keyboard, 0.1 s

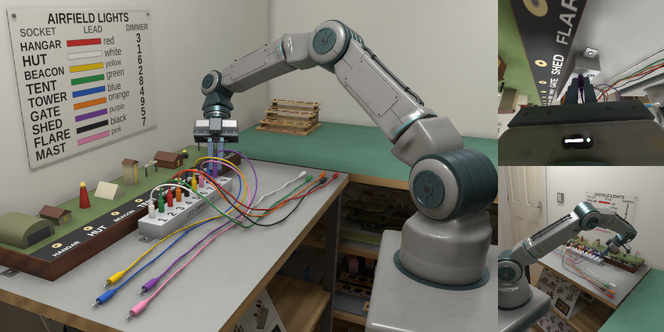R -81 367 1106, -1 78 -62, 100 0 0, 10. Base. Camera 426, 0 31 95, 100 0 0

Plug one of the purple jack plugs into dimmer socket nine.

> f3 x10
